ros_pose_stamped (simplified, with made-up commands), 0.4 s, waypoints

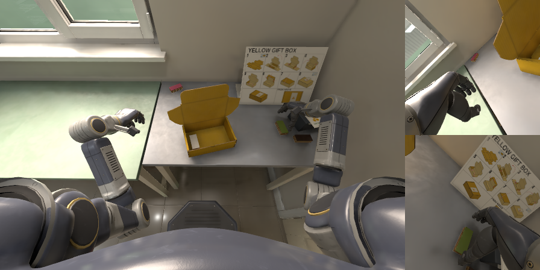R 535 -409 90, -1 0 -100, 99 11 -1, 96, tips 15 -10 124, 21 102 125, 4 103 125, -12 104 122, -28 102 104. L 469 279 127, 17 -3 -99, -97 17 -17, 32, tips 14 -24 124, 21 -70 125, 4 -71 125, -13 -71 122, -28 -73 109. Base. Head 0 58. Camera 102 -1 645, 53 0 -85, 0 -100 0
right_pose: {position: {x: 0.5350, y: -0.4090, z: 0.0901}, orientation: {x: -0.667, y: -0.745, z: 0.001, w: 0.003}}
right_gripper: {position: 0.0960}
right_thumb: {thumb_x: 0.0147, thumb_y: -0.0096, thumb_z: 0.1238}
right_index: {index_x: 0.0213, index_y: 0.1021, index_z: 0.1254}
right_middle: {middle_x: 0.0040, middle_y: 0.1028, middle_z: 0.1253}
right_ring: {ring_x: -0.0122, ring_y: 0.1035, ring_z: 0.1221}
right_little: {little_x: -0.0277, little_y: 0.1019, little_z: 0.1036}
left_pose: {position: {x: 0.4689, y: 0.2792, z: 0.1270}, orientation: {x: -0.639, y: 0.764, z: -0.063, w: 0.055}}
left_gripper: {position: 0.0315}
left_thumb: {thumb_x: 0.0145, thumb_y: -0.0237, thumb_z: 0.1239}
left_index: {index_x: 0.0208, index_y: -0.0699, index_z: 0.1252}
left_middle: {middle_x: 0.0040, middle_y: -0.0705, middle_z: 0.1249}
left_ring: {ring_x: -0.0127, ring_y: -0.0710, ring_z: 0.1215}
left_little: {little_x: -0.0276, little_y: -0.0731, little_z: 0.1094}
base: {forward: 0.0000, left: 0.0000, turn_left: 0.000}
head: {pan: -0.001, tilt: 1.014}

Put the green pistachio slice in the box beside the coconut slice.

right_pose: {position: {x: 0.5395, y: -0.4243, z: 0.0419}, orientation: {x: -0.671, y: -0.741, z: -0.003, w: 0.001}}
right_gripper: {position: 0.0957}
right_thumb: {thumb_x: 0.0147, thumb_y: -0.0096, thumb_z: 0.1243}
right_index: {index_x: 0.0211, index_y: 0.1014, index_z: 0.1261}
right_middle: {middle_x: 0.0040, middle_y: 0.1030, middle_z: 0.1253}
right_little: {little_x: -0.0281, little_y: 0.1029, little_z: 0.1036}
left_pose: {position: {x: 0.4689, y: 0.2793, z: 0.1269}, orientation: {x: -0.639, y: 0.764, z: -0.063, w: 0.055}}
left_gripper: {position: 0.0316}
left_thumb: {thumb_x: 0.0148, thumb_y: -0.0238, thumb_z: 0.1242}
left_index: {index_x: 0.0207, index_y: -0.0696, index_z: 0.1252}
left_middle: {middle_x: 0.0040, middle_y: -0.0706, middle_z: 0.1249}
left_ring: {ring_x: -0.0127, ring_y: -0.0711, ring_z: 0.1215}
left_little: {little_x: -0.0277, little_y: -0.0727, little_z: 0.1092}
base: {forward: 0.0002, left: 0.0000, turn_left: 0.000}
